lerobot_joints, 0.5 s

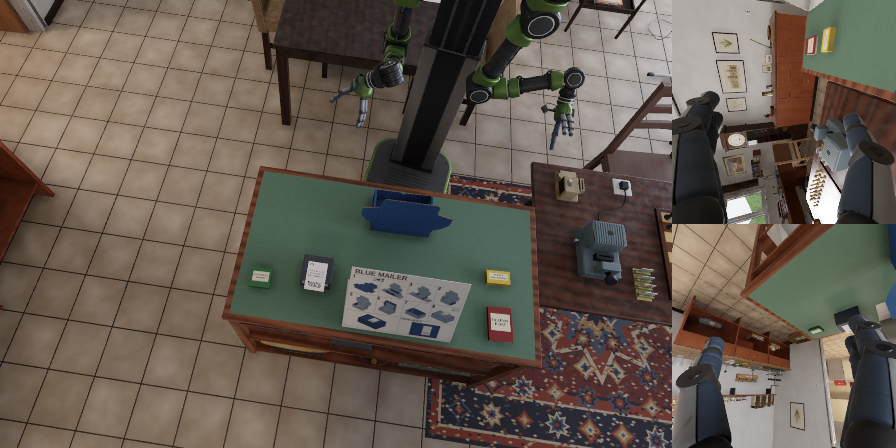R joints -7 -18 141 -60 -108 -72, 384 -327 344, 50 -32 -80, 45 89 -7, 126, tips 0 -75 146, 12 74 147, -12 74 147. L joints 101 -18 134 38 -111 -80, 230 489 351, 96 12 -25, -26 3 -97, 126, tips 0 75 145, 12 -74 147, -12 -74 147. Torso joints 789. Base. Camera 1528 -76 1797, -42 -9 -90, -31 95 5
{"right_j1.pos": -7.1, "right_j2.pos": -18.5, "right_j3.pos": 141.4, "right_j4.pos": -60.1, "right_j5.pos": -108.3, "right_j6.pos": -71.7, "right_grip.pos": 100, "right_thumb_x.pos": 0.0, "right_thumb_y.pos": -74.9, "right_thumb_z.pos": 145.7, "right_index_x.pos": 11.5, "right_index_y.pos": 74.0, "right_index_z.pos": 146.8, "right_middle_x.pos": -11.5, "right_middle_y.pos": 74.1, "right_middle_z.pos": 146.8, "left_j1.pos": 101.0, "left_j2.pos": -18.2, "left_j3.pos": 133.6, "left_j4.pos": 38.4, "left_j5.pos": -110.6, "left_j6.pos": -80.3, "left_grip.pos": 100, "left_thumb_x.pos": 0.0, "left_thumb_y.pos": 74.7, "left_thumb_z.pos": 145.5, "left_index_x.pos": 11.5, "left_index_y.pos": -74.0, "left_index_z.pos": 146.6, "left_middle_x.pos": -11.5, "left_middle_y.pos": -74.2, "left_middle_z.pos": 146.8, "t1.pos": 789.2, "forward.pos": 0.0, "left.pos": 0.0, "turn_left.pos": 0.0}

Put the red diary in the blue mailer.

{"right_j1.pos": -7.0, "right_j2.pos": -18.5, "right_j3.pos": 141.3, "right_j4.pos": -60.0, "right_j5.pos": -108.2, "right_j6.pos": -71.7, "right_grip.pos": 100, "right_thumb_x.pos": 0.0, "right_thumb_y.pos": -75.1, "right_thumb_z.pos": 146.0, "right_index_x.pos": 11.5, "right_index_y.pos": 73.9, "right_index_z.pos": 146.9, "right_middle_x.pos": -11.5, "right_middle_y.pos": 74.0, "right_middle_z.pos": 146.9, "left_j1.pos": 101.0, "left_j2.pos": -18.3, "left_j3.pos": 133.7, "left_j4.pos": 38.4, "left_j5.pos": -110.5, "left_j6.pos": -80.3, "left_grip.pos": 100, "left_thumb_x.pos": 0.0, "left_thumb_y.pos": 75.2, "left_thumb_z.pos": 146.0, "left_index_x.pos": 11.5, "left_index_y.pos": -74.0, "left_index_z.pos": 146.9, "left_middle_x.pos": -11.5, "left_middle_y.pos": -74.1, "left_middle_z.pos": 146.9, "t1.pos": 789.2, "forward.pos": 35.5, "left.pos": 53.3, "turn_left.pos": -16.8}
